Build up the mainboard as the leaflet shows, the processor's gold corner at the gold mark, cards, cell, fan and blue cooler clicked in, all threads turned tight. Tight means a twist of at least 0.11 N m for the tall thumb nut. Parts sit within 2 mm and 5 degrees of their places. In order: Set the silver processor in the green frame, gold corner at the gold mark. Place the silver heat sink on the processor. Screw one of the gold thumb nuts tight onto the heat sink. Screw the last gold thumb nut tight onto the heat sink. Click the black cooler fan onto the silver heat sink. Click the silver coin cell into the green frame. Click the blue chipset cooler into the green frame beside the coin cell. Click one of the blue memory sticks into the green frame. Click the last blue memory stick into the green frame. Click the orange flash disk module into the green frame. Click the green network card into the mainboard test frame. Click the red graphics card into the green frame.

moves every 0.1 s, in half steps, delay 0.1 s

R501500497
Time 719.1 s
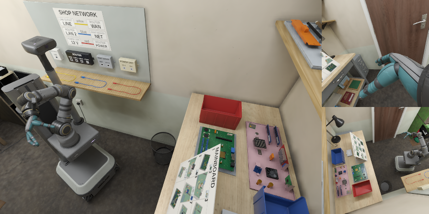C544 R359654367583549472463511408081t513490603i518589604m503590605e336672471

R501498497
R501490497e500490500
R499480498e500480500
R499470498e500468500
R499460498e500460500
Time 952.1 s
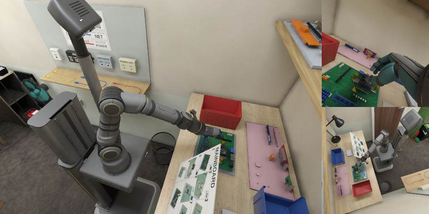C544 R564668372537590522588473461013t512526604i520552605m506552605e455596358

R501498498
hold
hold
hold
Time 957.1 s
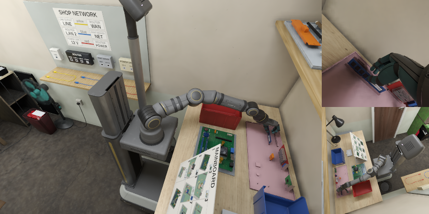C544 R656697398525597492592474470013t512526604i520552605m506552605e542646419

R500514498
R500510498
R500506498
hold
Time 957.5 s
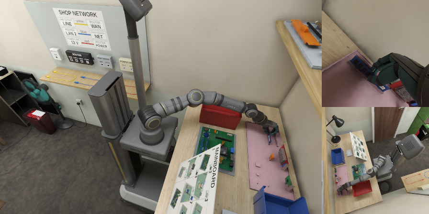C544 R656699398525597492592474470013t512526604i520552605m506552605e543647419

hold
Rt500502500i500498500m500497500
Rt500504500i500495500m500495500
Rt500504500m500495500
Rt500504500i500495500m500495500
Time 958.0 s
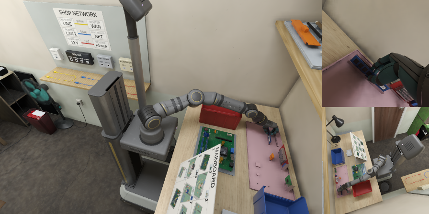C544 R656700398525597492592474470010t513528604i520550605m506550605e543648419

Rt500504500i500495500m500495500
Rt500504500i500495500m500495500
Rt501508497i499496498m499496497
Rt503525487i497489494m498489492
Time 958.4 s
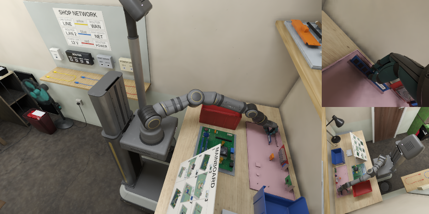C544 R656699398525597492592474470002t513531605i520545606m506545606e543647419

Rt506538474i495482489m498482487
Rt507539472i495480489m500480487
R499496496i495480489m501480487
R497480497i495480488m499480486
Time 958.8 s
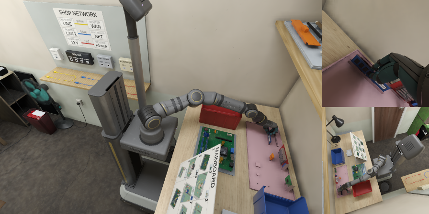C544 R656700398525597492592474470000t512534603i520544605m504544605e543647419

R491462496t507536474
R470446487501500496500i495479487
R443440479500500494500
R419436471502502493500
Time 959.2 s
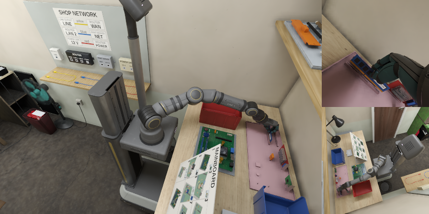C544 R654694398526596492592473470000t513535603i520545605m505545605e541642420

R405438468502502493500
R408444469502502493500
R419452473
R435460477501502496500
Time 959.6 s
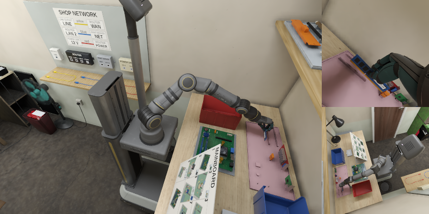C544 R638683392531595493590469469000t513535603i520545605m505545605e529620420

R450468480501502496500
R469480485501500496500
R486490493
hold
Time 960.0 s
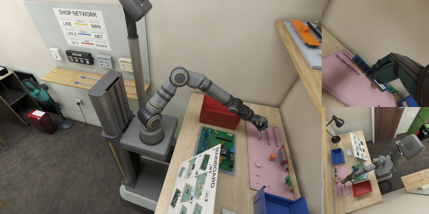C544 R628677389534594494589466469000t513535603i520545605m505545605e519609415

hold
Rt505536475i495479488
B499500500
B493497500
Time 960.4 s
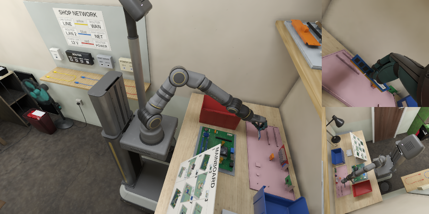C544 R628676389534594494589466469000t513535603i520545605m505545605e519608415

B481492500
B467486500
B456481500
B448478500
